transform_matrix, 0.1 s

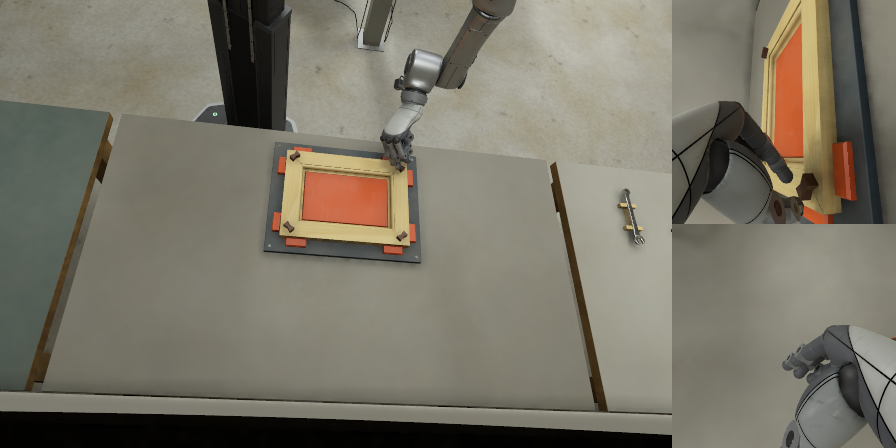R 607 -9 558, 44 88 17, 89 -45 2, 104, tips 9 -10 133, 25 112 135, 7 113 135, -11 113 131. L 127 644 62, 24 58 -78, -94 34 -4, 8, tips 16 -32 134, 17 -64 135, 7 -48 68, -11 -47 61. Base. Camera 772 671 955, -40 -9 -91, -49 86 14
right matrix: -0.092 0.892 0.443 0.607 -0.145 -0.453 0.880 -0.009 0.985 0.017 0.171 0.558; gripper: 0.104; thumb: 0.009 -0.010 0.133; index: 0.025 0.112 0.135; middle: 0.007 0.113 0.135; ring: -0.011 0.113 0.131
left matrix: -0.238 -0.940 0.245 0.127 -0.742 0.338 0.579 0.644 -0.627 -0.044 -0.778 0.062; gripper: 0.008; thumb: 0.016 -0.032 0.134; index: 0.017 -0.064 0.135; middle: 0.007 -0.048 0.068; ring: -0.011 -0.047 0.061
base: 0.000 0.000 0.000

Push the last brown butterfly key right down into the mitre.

right matrix: -0.091 0.892 0.444 0.608 -0.147 -0.453 0.880 -0.010 0.985 0.015 0.172 0.558
left matrix: -0.264 -0.941 0.212 0.128 -0.732 0.339 0.591 0.643 -0.628 0.001 -0.778 0.077; gripper: 0.006; thumb: 0.016 -0.034 0.134; index: 0.017 -0.066 0.136; middle: 0.007 -0.047 0.076; ring: -0.011 -0.046 0.066
